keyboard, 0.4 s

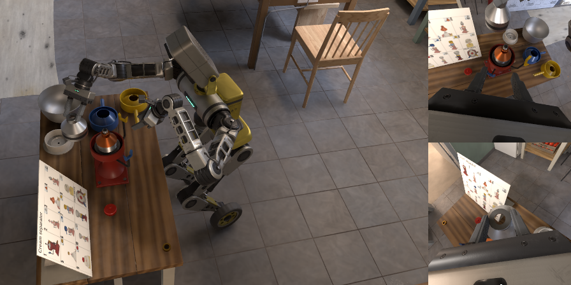R -458 1250 1168, -29 71 -64, -91 0 42, 46. L -190 1226 1138, -65 74 17, 25 0 97, 52. Base. Camera 1643, 7 76 65, 100 -9 0

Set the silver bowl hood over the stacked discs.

R> d81 r16 w22 x11 L> d55 r19 s19 q7
